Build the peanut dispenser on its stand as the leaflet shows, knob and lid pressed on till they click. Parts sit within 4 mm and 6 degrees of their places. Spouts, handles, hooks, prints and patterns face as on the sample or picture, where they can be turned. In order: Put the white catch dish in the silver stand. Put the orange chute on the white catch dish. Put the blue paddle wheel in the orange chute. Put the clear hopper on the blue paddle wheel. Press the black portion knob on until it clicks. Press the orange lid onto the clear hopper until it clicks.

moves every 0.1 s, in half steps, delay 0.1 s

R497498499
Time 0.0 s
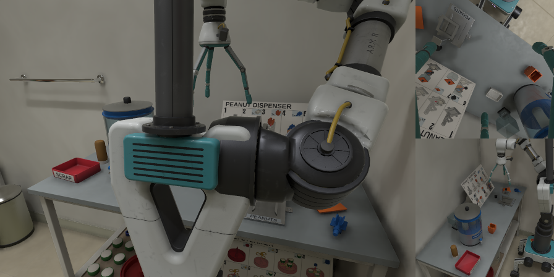C519 R504528431500600500404500528175t500404700i583548700m417548700e583471390

E510507
E535526
E567549
E591566
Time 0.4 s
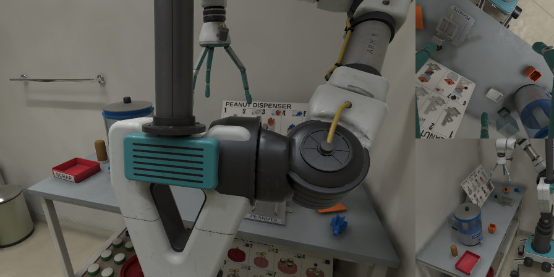C519 R504528431500600500404500528175t500404700i583548700m417548700e583471390

E597571
E581560
E551537
hold
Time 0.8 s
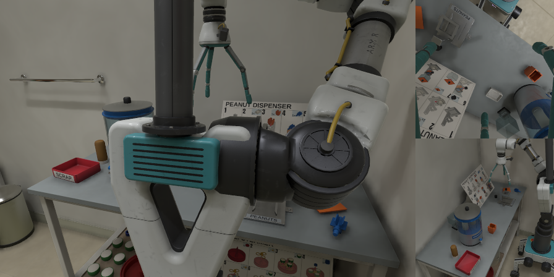C519 R504528431500600500404500528175t500404700i583548700m417548700e583471390

hold
hold
hold
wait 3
B499505498
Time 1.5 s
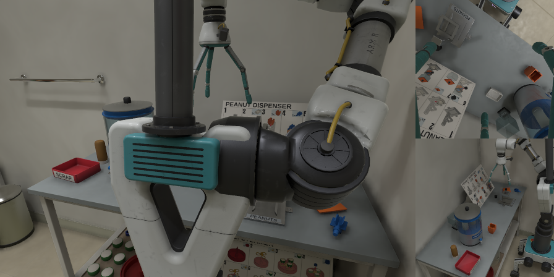C519 R504528431500600500404500528175t500404700i583548700m417548700e583471390

B498513495
B496523492
B494531489
B493539486
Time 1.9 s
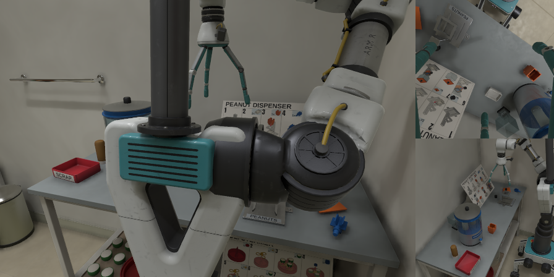C519 R501528431499600500404499529175t500404700i583548700m417548700e578471389

B492546483
B491552480
B491556479
B490561477
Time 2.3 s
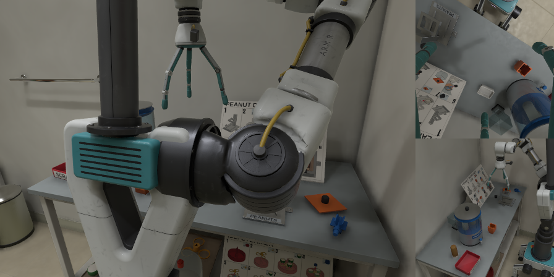C519 R485528432500600500406500534175t500404700i583548700m417548700e560471387

B489564476
B489566475
B489567475
B489568475
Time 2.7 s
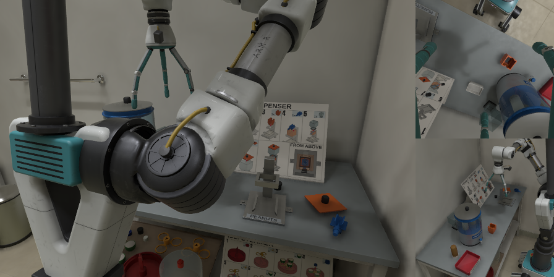C519 R464528435500600500409500540175t500404700i583548700m417548700e537471384

B489567476
B490564476
B490560477
B491555479
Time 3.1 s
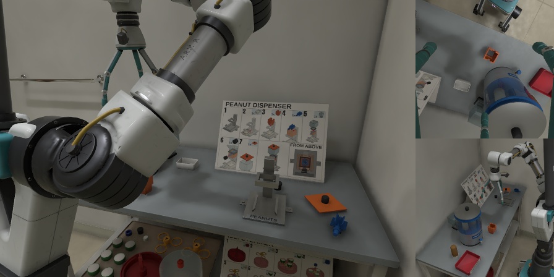C519 R442528441500600500412500547175t500404700i583548700m417548700e512471384

B491549482
B492543484
B494536487
B495529489
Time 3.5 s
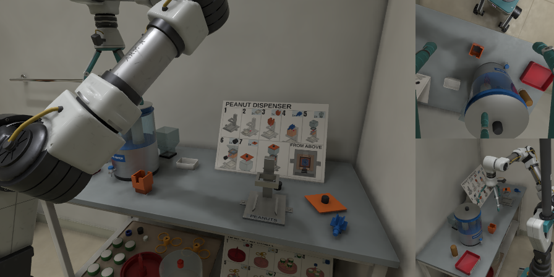C519 R427528445500600500415500552175t500404700i583548700m417548700e493472384

B496520492
B498511496
hold
hold
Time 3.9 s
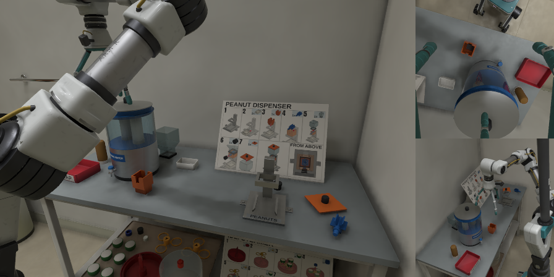C519 R419528448500600500416500554175t500404700i583548700m417548700e485472384

hold
R497498497
hold
hold
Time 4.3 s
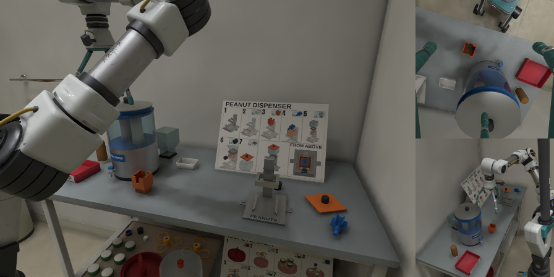C519 R421528447499600500416500554175t500404700i583548700m417548700e485472384

R516500507t500504500i496498500m504498500 B500500500
R542502515t500510500i492495500m508495500
R579508523500498500500t500512500i490494500m510494500
R601512530t500511500i490495500m510495500
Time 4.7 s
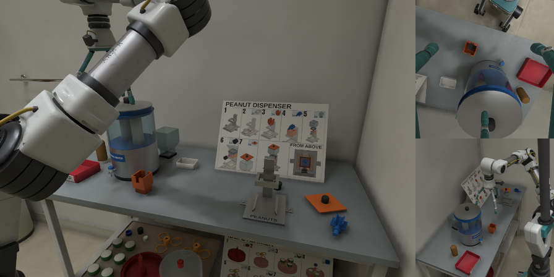C519 R423528448500600500416500554168t500409700i578545700m422545700e486473384

R611520536500496500500t500511500i490495500m510495500e546546485
R610530541500494498500t500511500i491495500m509495500e541546491
R603546546500494498500t500511500i491494500m509494500e536548498
R592558551502492498500t500511500i491494500m509494500
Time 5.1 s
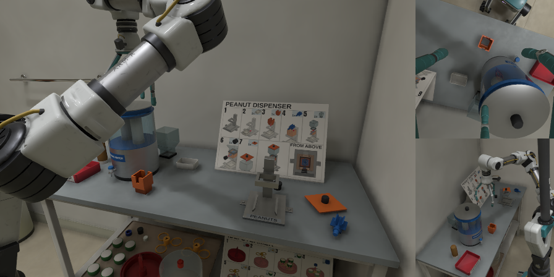C519 R442532454499600500415499553137t500426700i565538700m435538700e494480382

R578574556502492498500t500511500i491494500m509494500
R564586557502490498500t500511500i490495500m510495500
R552596558500488498500t500511500i490495500m510495500e518558527
R542602558500488498500t500511500i490494500m510494500
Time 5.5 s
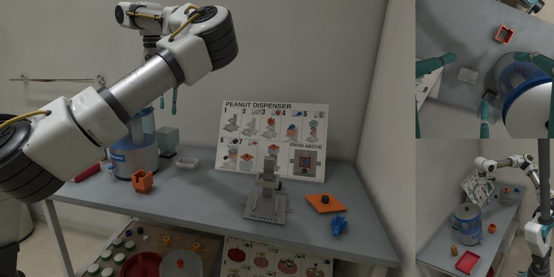C519 R457544464499600500412500548108t500441700i553530700m447530700e499489385

R536606558502488498500t500504500i495497500m505497500
R534608558502488500500t500518498i478487497m522487497
R531608556502488500500t500502500i498499500m502499500e506560534
R533608556502490500500
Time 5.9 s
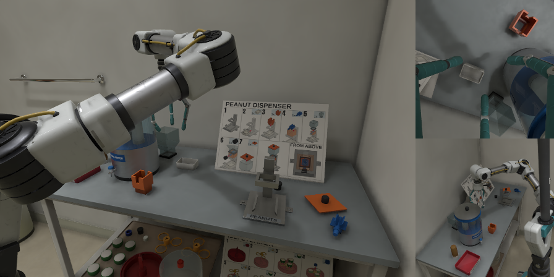C519 R464562474500600499409500542077t500454699i539522699m461522699e500500391

R533608556502490498500i509505501m491505501
R535606556502490498500
R535600556502492500500e492556537
R534592552502494500500
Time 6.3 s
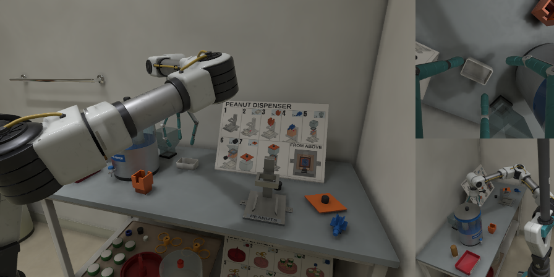C519 R470581484500600499407500536083t500452700i542524700m458524700e500510397

R526572541
R517554529502496498500
R508530517
hold
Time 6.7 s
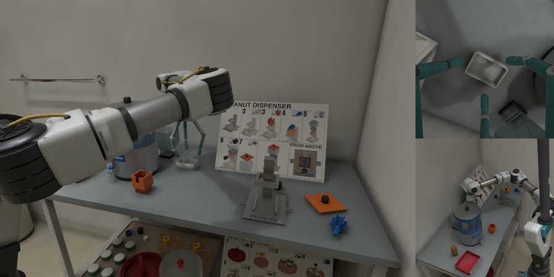C519 R476595492500600499406500533084t500452700i542524700m458524700e498517403

hold
hold
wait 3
R496494499
hold
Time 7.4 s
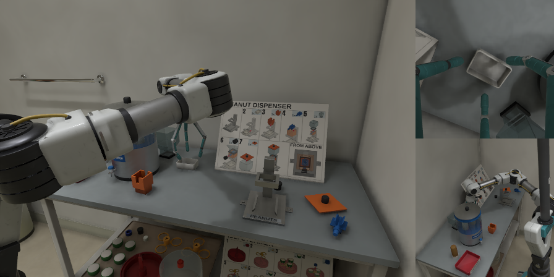C519 R476597493501600500405501532084t500452700i542524700m458524700e498518403

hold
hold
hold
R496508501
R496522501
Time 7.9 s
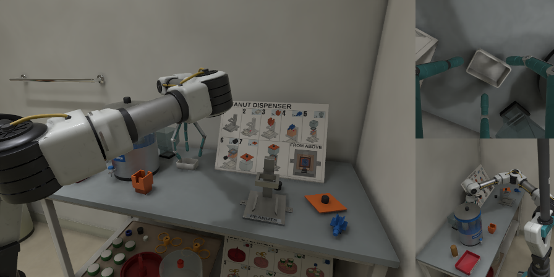C519 R476597493501600500405501532084t500452700i542524700m458524700e498518403

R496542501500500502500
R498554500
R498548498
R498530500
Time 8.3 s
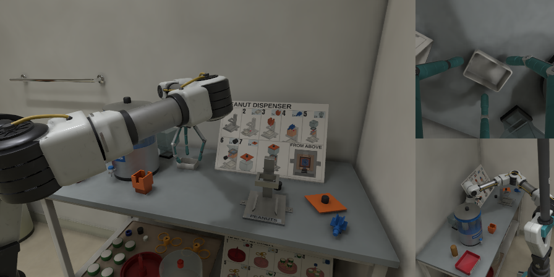C519 R476603493500600500405500532084t500452700i542524700m458524700e498522404

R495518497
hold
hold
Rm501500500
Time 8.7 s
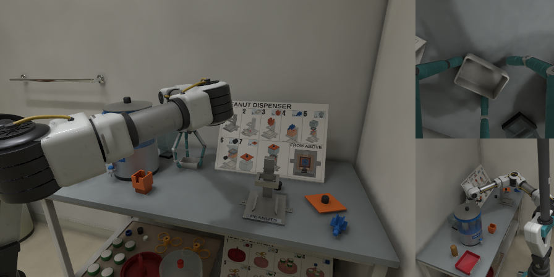C519 R476607493500600500405500532085t500451700i542524700m457524700e499524404

hold
hold
R498486500t500501499
R498472500m502500500e497484503
R500450502500498500500
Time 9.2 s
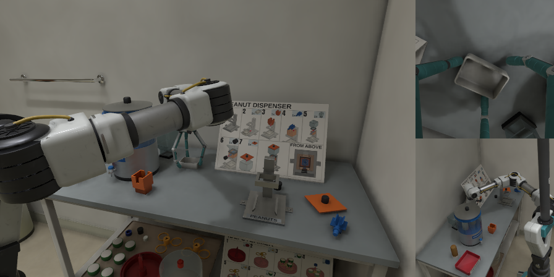C519 R476606493500600500405500532085t500451699i542524700m457525700e499524404

R504436501500496498500t500501500m501499500
R512446506500494498500
R516468509t500500501
R514488509
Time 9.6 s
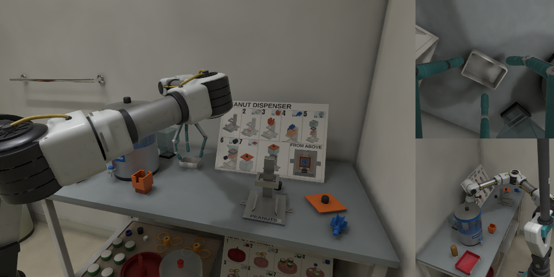C519 R478598494500600500405500530083t500452699i542524700m458524700e498519404

hold
hold
hold
hold
R496508499500498500500
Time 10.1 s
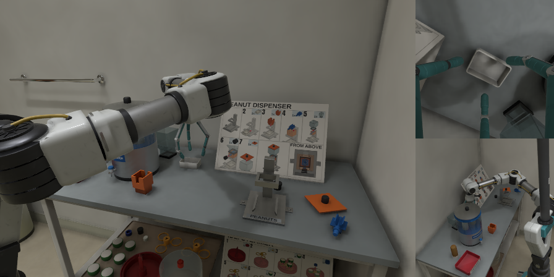C519 R479597495500600500404500530083t500452700i542524700m458524700e497519404

R495522497
R495542497
R498554498e501528504
R498548498e499524504
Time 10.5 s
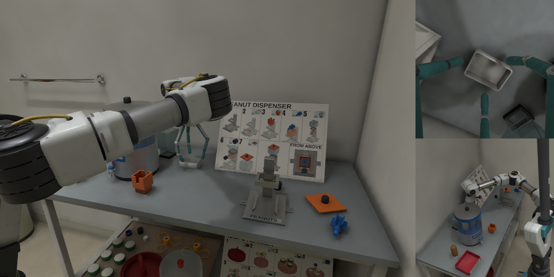C519 R479602494500600500404500529083t500452700i542524700m458524700e498521404

R498530500
R498514498
hold
hold
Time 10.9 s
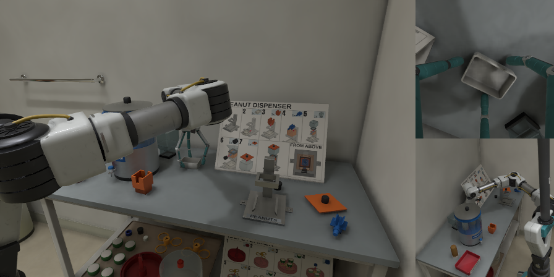C519 R479607494500600500404500529083t500452700i542524700m458524700e498524405

hold
hold
Rt500512500i487493500m513493500
hold
hold
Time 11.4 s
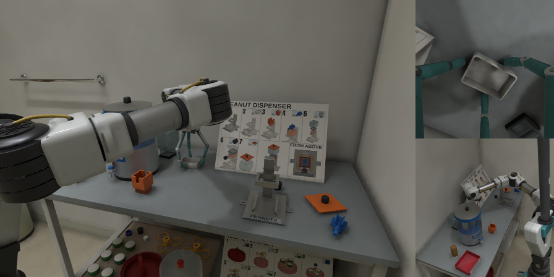C519 R479608494500600500404500529068t500459700i535520700m465520700e498524405

Rt500504499i494496499m506497499
Rt500506499i490494499m509495499
Rt500509499i486492498m512493499
Rt500510499i483491497m515491498
Rt500512498i481490495m518490496
Rt500513498i479489495m520490495
hold
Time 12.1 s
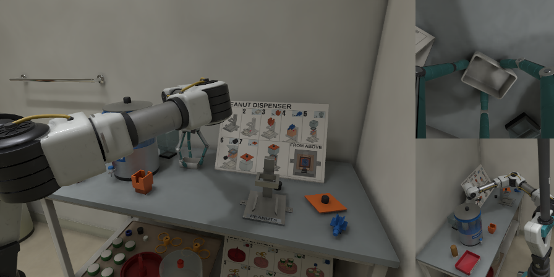C519 R479607494500600500404500529060t500463700i532518700m468517700e498524405

hold
R498484498
R497470497500502500500
R503460487500510500500
R509460469500520500500
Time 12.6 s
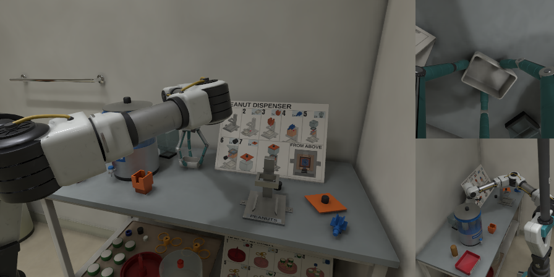C519 R479606494500600500404500529060t500463700i532518700m468517700e498523404

R522468434500534500500
R533474402500548500500e554478412
R539478381500556500500
R541482372498558500500
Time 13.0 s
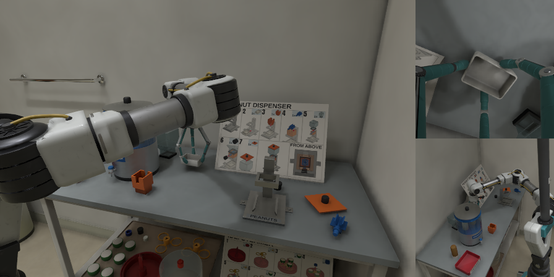C519 R483600485500600500411500545060t500463700i532518700m468517700e504520395

R538484368498558500500
R538486368498560500500
R535486367498560500500e537498373
R534486367498560500500e529500373
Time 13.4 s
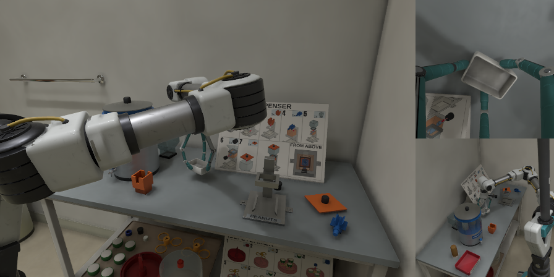C519 R490598463500600500432500573060t500463700i532518700m468517700e513518374

R532486368498560500500e521502368
R530486368498560500500e515510365
R532486368498560500500e507516361
R534486367498558500500e499522361
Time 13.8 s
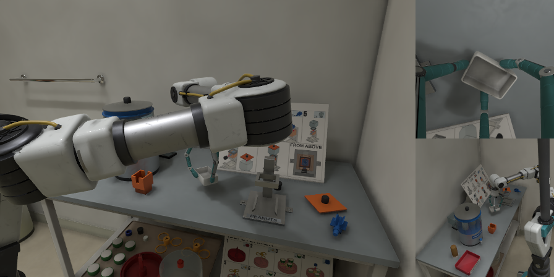C519 R496596440500600500462500593060t500463700i532518700m468517700e518518351

R536488369498558500500
R543492371498556500500
R552496377498552500500
R563502387500548500500
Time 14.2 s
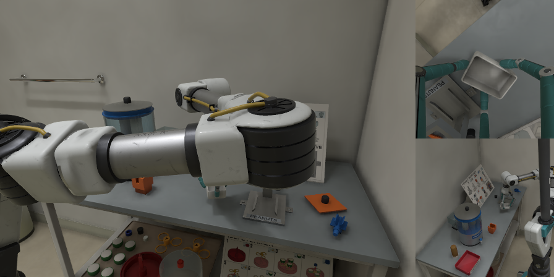C519 R503594417500600500496500600060t500463700i532518700m468517700e516522326

R576510403500542500500
R591518420498536498500
R599528441498526498500
R602532461498520498500
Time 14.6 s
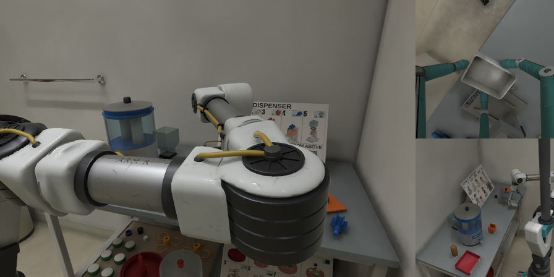C519 R516596400499600501523499597060t500463700i532518700m468517700e511530308

R587530478500514498500
R568524491500508498500
R538514497
hold
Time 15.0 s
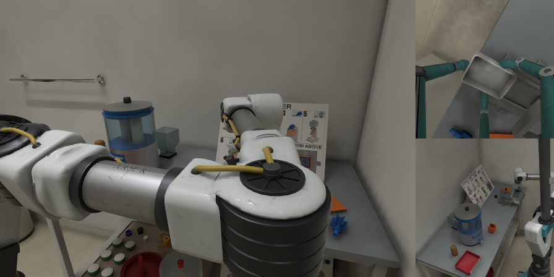C519 R532601394499600500532500595060t500463700i531518700m468517700e510532305

hold
hold
hold
hold
hold
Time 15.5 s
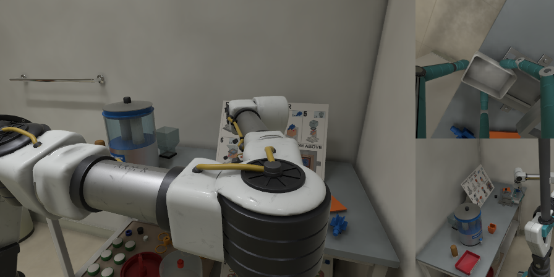C519 R534602395500600500532500595060t500463700i532518700m468517700e510532305

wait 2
R498500509
R500504518
R504508534
R508510545502500498500e518484541
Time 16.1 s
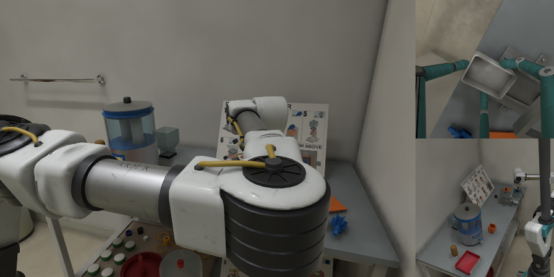C519 R534603397500600500532500595060t500463700i532518700m468517700e511531307

R513506557
R516500560
R518498562
R518498560502500500500
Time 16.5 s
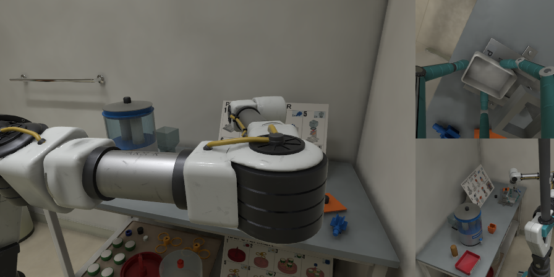C519 R537604406501600500532499595060t500463700i532518700m468517700e514528315

R516498552
R511498541
R506500525
R501502514
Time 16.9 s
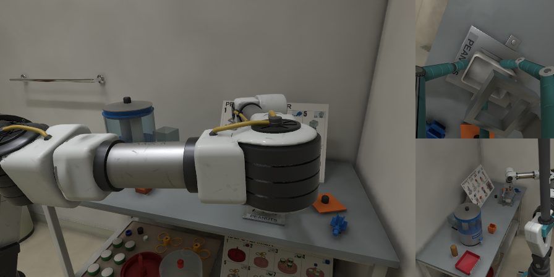C519 R540605415500600501532499595060t500463700i532518700m468517700e516526324

hold
hold
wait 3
R498496498
hold
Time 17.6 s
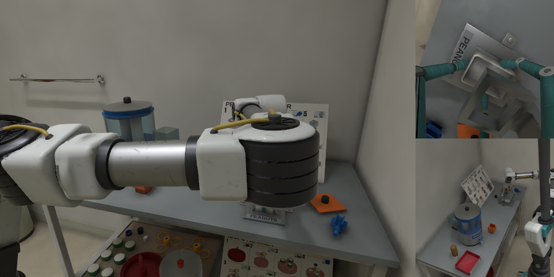C519 R540605416501600501532499595060t500463700i532518700m468517700e517526326

hold
R498496498t500480500i517510500m483510500
Rt500478500i520512500m480512500
Rt500477500i522513500m478513500
R498498498t500496499i507504499m494504499
Rt500506499i496498499m505498499
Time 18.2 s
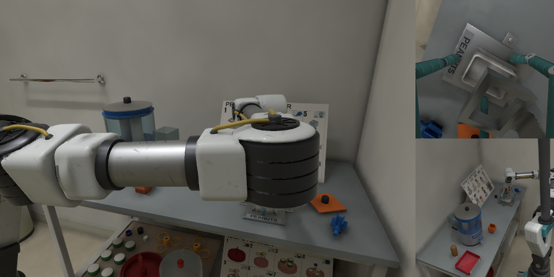C519 R540605416501600501532499595104t500441700i550529700m449529701e517526326

Rt500508500i493496500m508496500
Ri495497500m505497500
Rt500502500
Rt500501500
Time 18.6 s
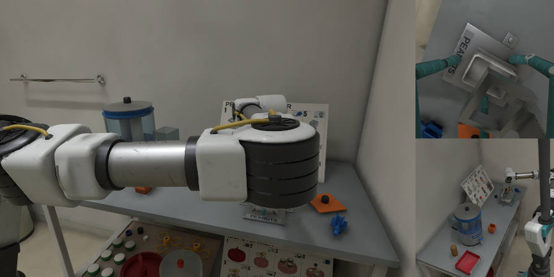C519 R540605416501600501532499595092t500448700i545526700m455526700e517526325

Ri499500500
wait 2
R492486483t500505500i496497500m504498500
R486474464
R475456436t500501500i499500500m501500500
R464442414t500509499i488493499m512493499
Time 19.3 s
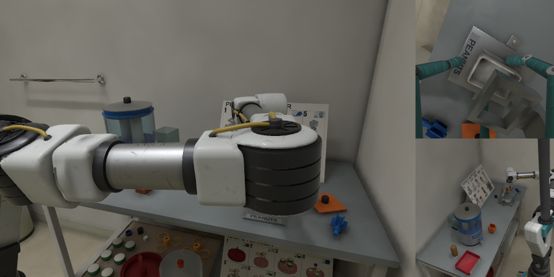C519 R539603412501600501532499595083t500453700i542524700m458524700e516527323

R457432403500498500500t500501500i498499500m502499500
R453430402498496500500
R445430410498494500500
R439432422498492500500i502501500
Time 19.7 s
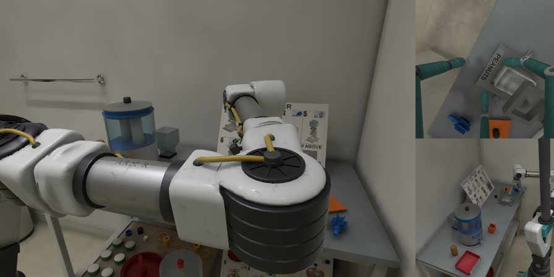C519 R533592396501600502531498595078t500454699i539522700m461523700e511530307

R432436444498492500500
R427446469498490500500
R421460506498486500500
R416474535498484500500
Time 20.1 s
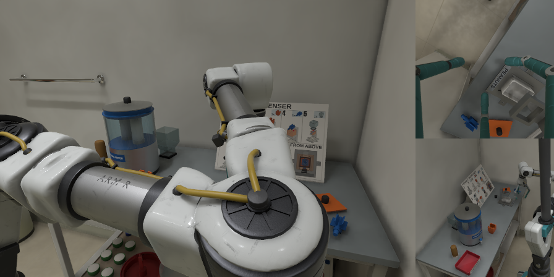C519 R521582387502600502526498597079t500454700i540523700m460523700e507532298

R410486565498482502500
R409496586498480502500
R410506598498478502500
R410512602500476500500
